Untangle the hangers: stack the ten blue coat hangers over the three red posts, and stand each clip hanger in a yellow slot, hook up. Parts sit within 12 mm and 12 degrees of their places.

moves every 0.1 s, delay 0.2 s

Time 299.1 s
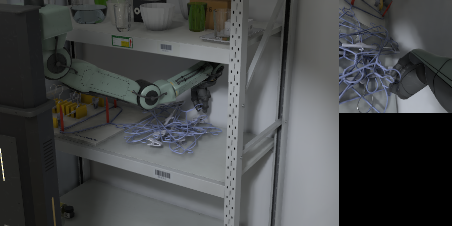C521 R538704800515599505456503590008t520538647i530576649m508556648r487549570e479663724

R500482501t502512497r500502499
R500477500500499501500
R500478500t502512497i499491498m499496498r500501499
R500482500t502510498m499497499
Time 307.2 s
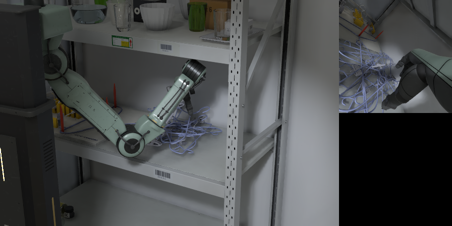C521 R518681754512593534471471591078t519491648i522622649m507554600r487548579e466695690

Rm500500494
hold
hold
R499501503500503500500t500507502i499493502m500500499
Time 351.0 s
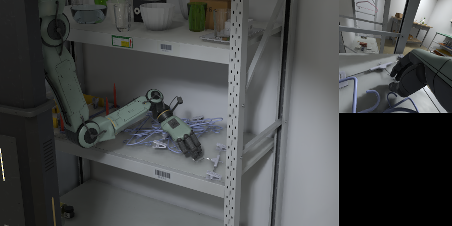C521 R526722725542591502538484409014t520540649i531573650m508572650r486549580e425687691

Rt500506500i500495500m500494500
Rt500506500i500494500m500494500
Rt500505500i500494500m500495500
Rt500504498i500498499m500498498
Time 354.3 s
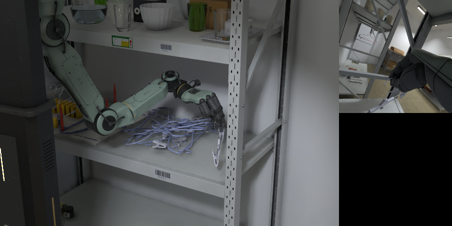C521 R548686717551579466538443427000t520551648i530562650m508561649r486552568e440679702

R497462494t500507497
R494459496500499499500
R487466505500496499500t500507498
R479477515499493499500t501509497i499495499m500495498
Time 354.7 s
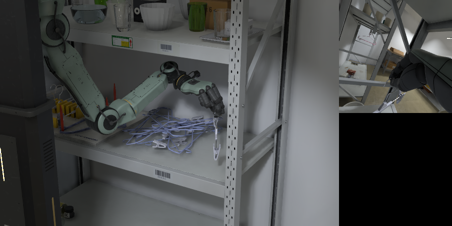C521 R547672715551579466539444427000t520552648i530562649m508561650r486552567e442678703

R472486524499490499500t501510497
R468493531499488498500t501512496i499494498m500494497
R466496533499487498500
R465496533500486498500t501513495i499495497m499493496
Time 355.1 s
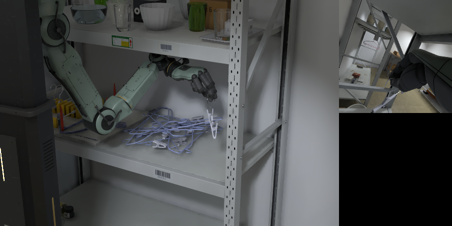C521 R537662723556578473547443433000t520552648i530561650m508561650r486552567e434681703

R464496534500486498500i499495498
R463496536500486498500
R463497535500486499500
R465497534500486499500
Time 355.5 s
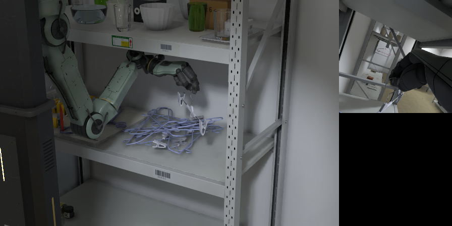C521 R522660739564576485558440445000t520553648i531561649m508561649r486552567e424684701

R466497533500486499500
R466496533500486499500
R465497533499486498500
R464497533499486498500
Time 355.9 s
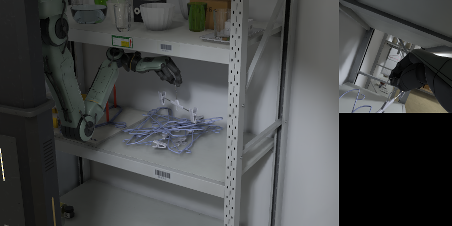C521 R506658754567574498567438458000t520553648i531560649m508561649r486552567e417686700

R463497531499485497500
R462497529499484497500
R462498529499483496500
R462498529499483496500
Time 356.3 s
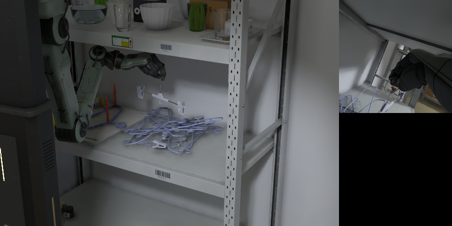C521 R490657769569571512571434475000t520553648i531561649m508561649r486552567e411687697

R462498529498483496500
R461498529498483496500
R461498529499483496500
R462498528499483496500
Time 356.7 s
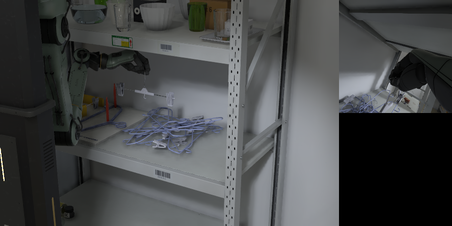C521 R472655783569567527571429495000t520553648i531561649m508561649r486552567e406688693

R462498528498483496500
R462497529498483496500
R462497530498483496500
R462498529499483496500
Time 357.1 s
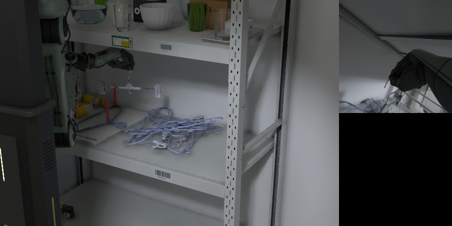C521 R455654796565564542565425515000t520553648i531561649m508561649r486552567e404688692

R462498529499483496500
R463498529498483496500
R463497530498483496500
R462497530499483497500
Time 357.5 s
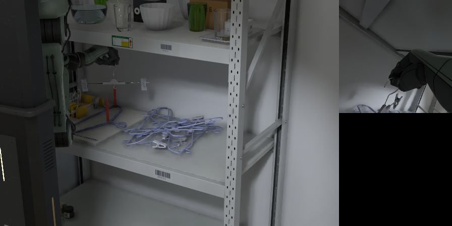C521 R438652809557561555553422532000t520553648i531561649m508561649r486552567e402688693

R462498529499483497500
R462497530498483496500
R461497531498482496500
R460497532499481496500
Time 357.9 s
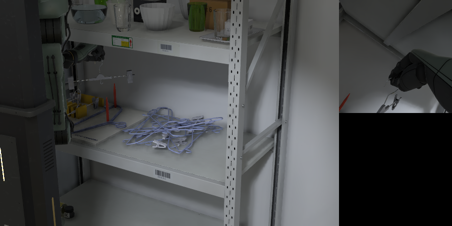C521 R420651822545560566539420546000t520553648i531561649m508561649r486552567e400687698

R462498531499482496500
R464501529498482497500
R468511525498481498500
R472521521498480499500
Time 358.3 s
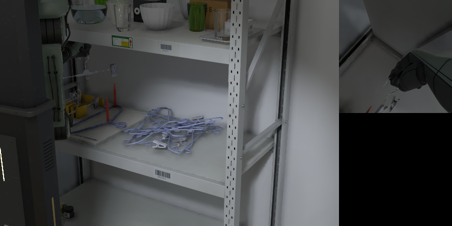C521 R403650836531559574520419556000t520553648i531561650m508561649r486552567e398685704

R478527516498481501500
R484528512499483502500
R486528510499484502500
R488525509499486502500
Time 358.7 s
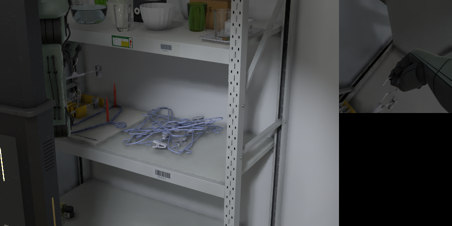C521 R390659845511562578502421562000t520553648i531561650m508561649r486552567e400685704

R490522508499488502500
R491521508498489502500
R491521508498489502500
R491521508499489502500
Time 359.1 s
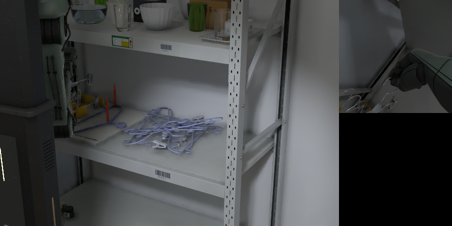C521 R384670849494563577491422562000t520553648i531561650m508561649r486552567e402685705

R491521508499489502500
R493516506499491501500
R495509504499495501500
R498505502500498501500t501510496i498495498m500494497
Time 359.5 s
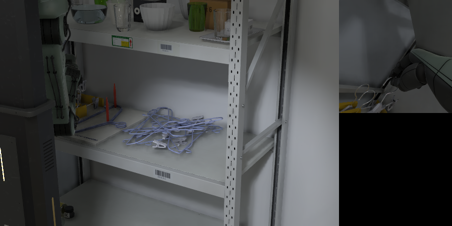C521 R379679852480564574483423562000t520553648i531561650m508561649r486552567e404683709

R500502500500499500500t501506498i499497498m500496498
Rt500504499i499497499m500497499
R500499500i499497499
Rr500500501
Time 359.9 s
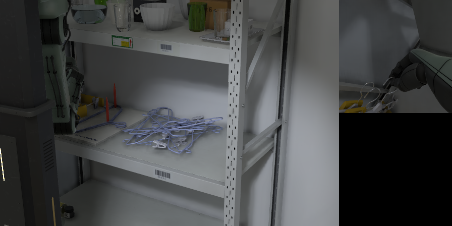C521 R378681853478564573481423561000t520552648i531562649m509561650r486552567e404683709

Rt501506498
R500501500499500500500m499496498
R499502500498502500500
R497503500496503499500t500505498
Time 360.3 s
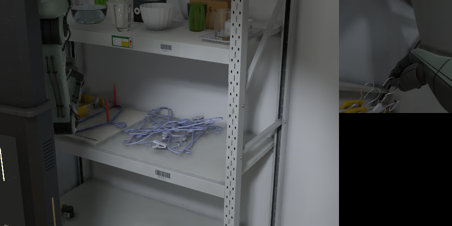C521 R378681853478565573481424562000t520552648i531562650m509561650r486552568e404683709

R495505500493505498500
R495506501492507498500t501506498
R496508501494506498500t501508498i499496499m500496498
R496511501496504499500t501509497i499495498m500495497r500500499
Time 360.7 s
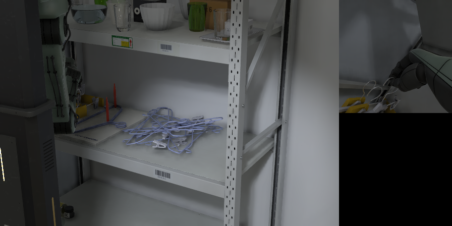C521 R376683853483571569483429569000t520552648i531562650m508561650r486552568e402683710

R498514501498502499500t500505499i499497499m500497499
R499514500t500505498
R500515500i499497499
R501515500i499496499m500496498r500500501
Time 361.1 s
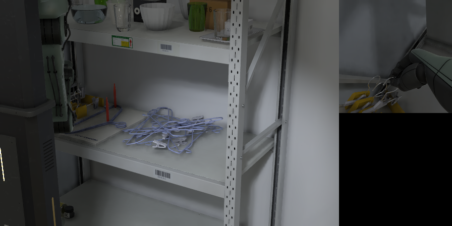C521 R375689853488574566486433573000t520552648i531562650m508561650r486552568e401683710

R502514500500498500500
R503512500499495499500t500506498r500499501
R503506500499492499500
R502501500499489499500
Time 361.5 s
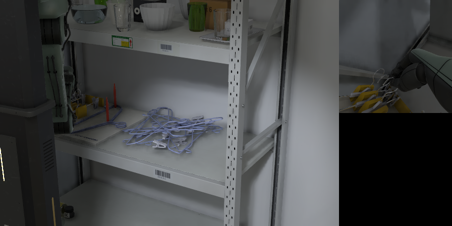C521 R376695853486575565484433573000t520551648i531562650m509561650r486552568e402683710

R502501500499487499500t500503499i500498499m499499499r500499503
R502501501499486499500t500504499r500499504
R502501501499485499500t500506499i499497499m499498499r500499504
R501500501499485499500t501508497i498496498m500497498r500501500
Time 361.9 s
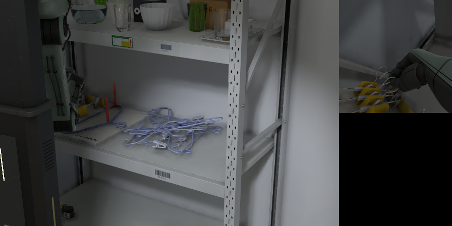C521 R376696853477576561470435570000t520551648i531562650m508561650r486550570e405681714

R501501500498485499500t500505498r500500499
R502500501498485499500r500500498
R502500501499485499500t501511496i499493498m499495497r500500498
R501501501498486499500t501514495i498492498m499492497r500501498
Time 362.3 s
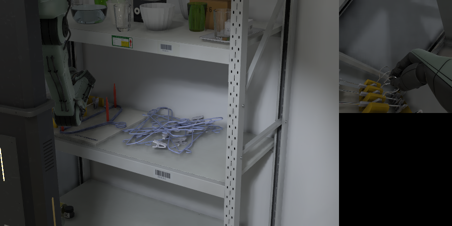C521 R376697853465577553454437562000t520552648i530562650m508561650r486550572e409677722

R501500501498486499500i498492497r500501498
R501500501498486499500r500501498
R501500501498485500500
R501500502498485500500
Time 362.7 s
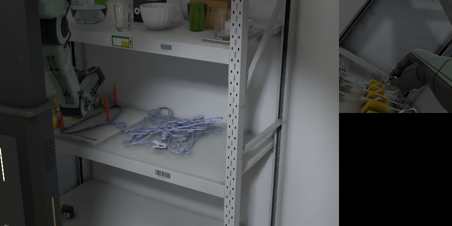C521 R376697853456579543440438551000t520552648i531561650m508560650r486551569e413670733

R501500502497486499500
R500500501497487499500
R500500501498488499500
R500499501499492499500
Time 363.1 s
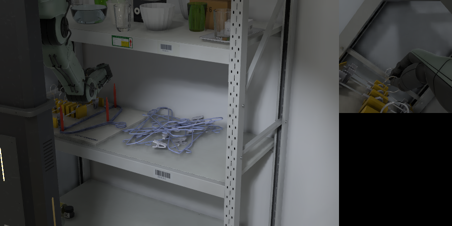C521 R376697853448580530430440539000t520552648i531561650m508560650r486552568e417657746

R501499500499496500500
Rt501512496i498494498m500494497
Rt501509497i499495498m500495497r500500499
R500499500500500499500t500505498i499497498m500497498
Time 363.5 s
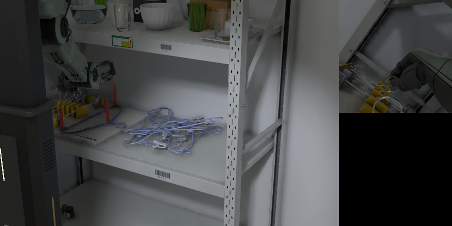C521 R376697853446580524426441532000t520552648i531561650m508560650r486552568e418650752

Rt500506498
Ri499496499r500500501
Rt500505498i499497499m499497498
R500500500t500498500i500502500m500503500r500498505
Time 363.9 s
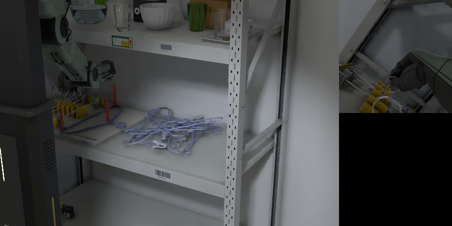C521 R376697853446581523426441532000t520552648i531562650m508561650r486551567e418650752

Rt500491500i500510501m500510500r500499507
Rt500488501i501512501m500512501r500498510
Ri500507500
Rm500504500r500499504
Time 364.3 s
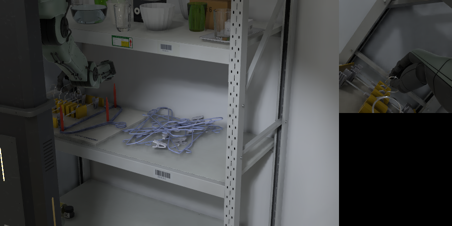C521 R376697853446581523426441532007t520544648i531571651m508569650r486550575e418650752

hold
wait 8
R501499500
R503495499
R507489497
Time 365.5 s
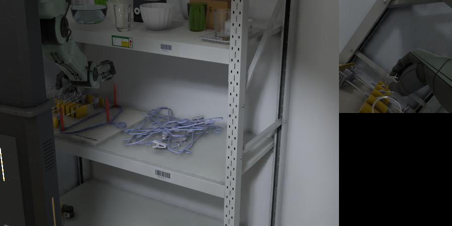C521 R376697853446581523426441532014t520540649i531573650m508573650r486549579e418650752

R509485495
R509482495
R507483497
R504490499
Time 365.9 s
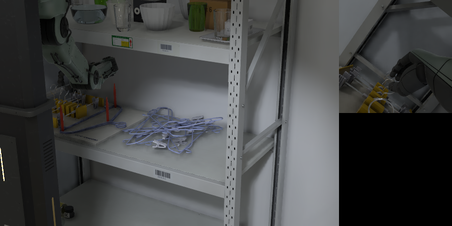C521 R380690851446581524426441532014t520540649i531573650m508573650r486549579e419653749

R501495500
R500498500
hold
hold
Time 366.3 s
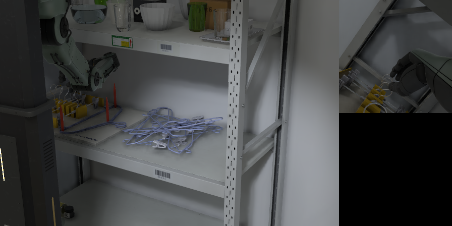C521 R381687851446581524426441532014t520540649i531573650m508573650r486549579e420654748

R501497503501502501500t500498500i500502500m500502500
R503492509502506501500t500494500i500506500m500505500
R507482520505514501500t500491500i500509500m500508500
R511472530507521501500t500489500i500510500m500510500
R513468534508525501500t500489500i500511500m500511500
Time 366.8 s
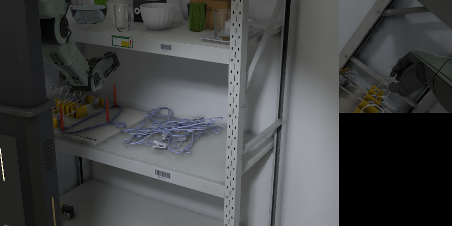C521 R382685855447580529429440536022t520536649i531577650m508577650r486549579e420656746

R514469533508526502500t500489500i500511500m500511500
R520480520505525504500t500489500i500511500m500511500
R527491506501525506500t500489500i500510500m500510500
R535502493498525508500t500489500i500510500m500510500
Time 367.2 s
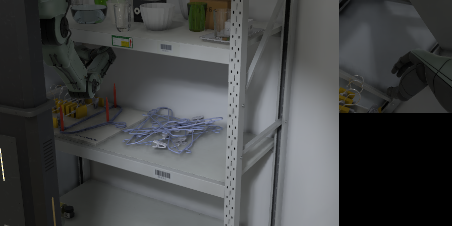C521 R389671870461574554447434553050t520522649i531591650m508591650r486549579e417662741

R541507485496525510500t500489500i500510500m500510500
R541510483495525510500t500489500i500511500m500511500
R540510484495524509500t500489500i500511500m500511500
R539511485495523509500t500491500i500508500m500508500
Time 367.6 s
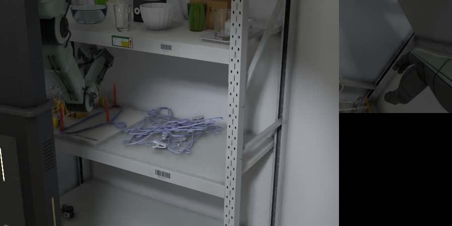C521 R405672866473573563479432570077t520508649i531604650m508604650r486549579e416673727

R538510485495523509500
R537509485494522509500m500502500
R538509486494522508500
R539510486494523508500
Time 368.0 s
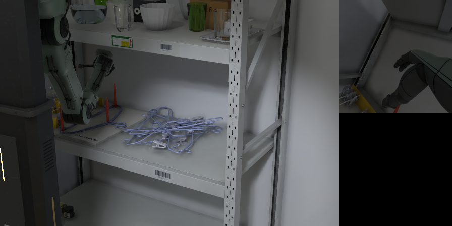C521 R423677860484575564515438577097t519497649i531614650m508614650r486549579e415679718

R541511485494524509500
R543511484493525510500
R544511483493526510500
R544510484493526510500
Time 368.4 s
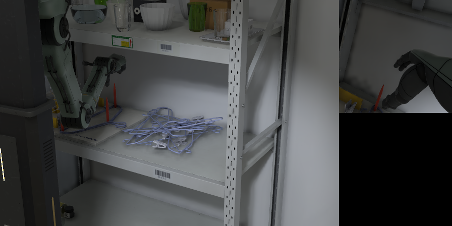C521 R441681853494579561549449571098t519497649i531614650m508615650r486549579e415680715

R544510484493526510500
R544510484493526509500
R543511485493525509500
R542510486493524509500
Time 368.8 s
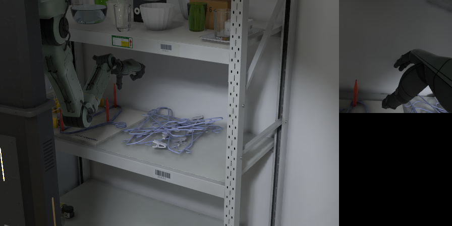C521 R460686845502584554580466549098t519497649i531614650m508615650r486549579e417678719

R542510485493524510500
R544510484493525510500
R543509485493525510500
R538508487493522508500
